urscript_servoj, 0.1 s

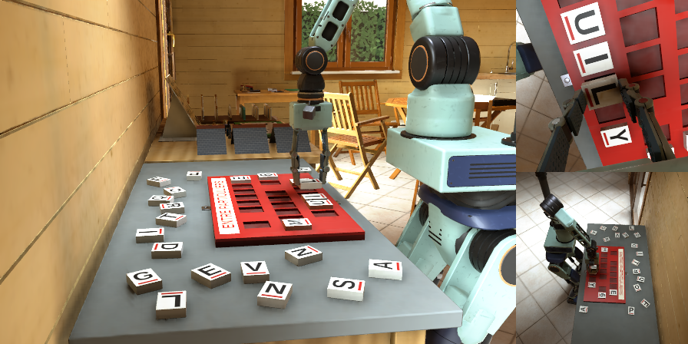R joints 87 30 48 140 -49 29 -87, 253 -208 57, -1 1 -100, 100 0 -1, 53. Torso joints 371. Base. Camera 531 994 359, -12 -97 -23, -99 12 0
servoj([1.5171, 0.5246, 0.8380, 2.4388, -0.8616, 0.5060, -1.5236])
rq_move(158)
set_torso([0.371])
set_base([0.000, 0.000, 0.0000])

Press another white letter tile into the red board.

servoj([1.4739, 0.5374, 0.7896, 2.4449, -0.9114, 0.4771, -1.4812])
rq_move(174)
